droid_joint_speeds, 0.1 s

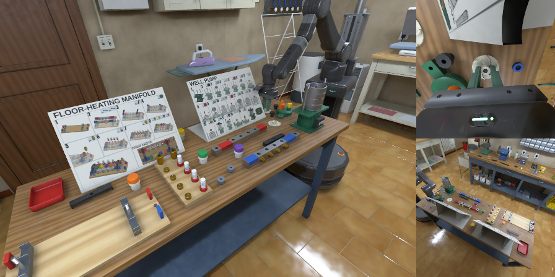R joints 12 61 75 0 44 -1, 604 -177 800, 0 0 -100, -18 -98 0, 21. Torso joints 486. Base. Camera 1655 383 1297, -59 -61 -52, -70 71 -4

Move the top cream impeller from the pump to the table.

[0.00, 0.00, 0.00, 0.04, -0.03, -0.03, 1.00, -0.001, 0.000, 0.000, 0.00]
